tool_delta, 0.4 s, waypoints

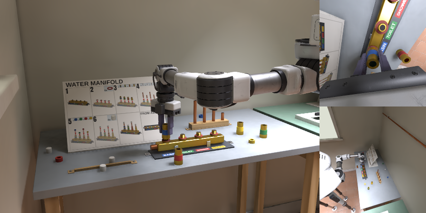R 17 383 1145, 0 100 0, 77 0 -64, 30. Base. Camera 1292, 0 24 97, 100 2 0

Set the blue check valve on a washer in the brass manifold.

R500500503500500604470 B500500500
